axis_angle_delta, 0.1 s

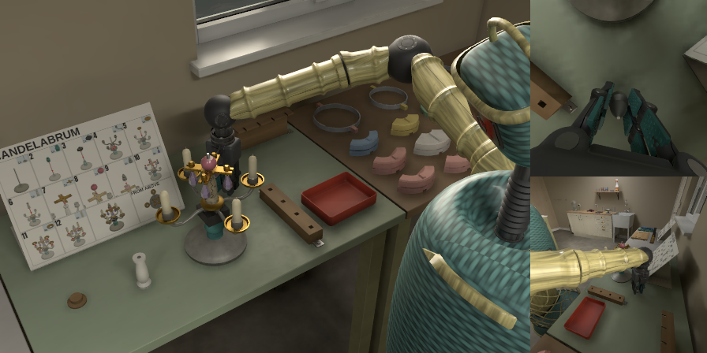R 836 -100 44, -1 -1 -100, 94 33 -1, 27. Camera -168 734 1062, 57 -56 -61, -71 -71 -1

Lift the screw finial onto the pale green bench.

position: -0.1 0.0 -1.1; rotation: 0.19 -0.46 0.87 0.2; gripper: 2.1
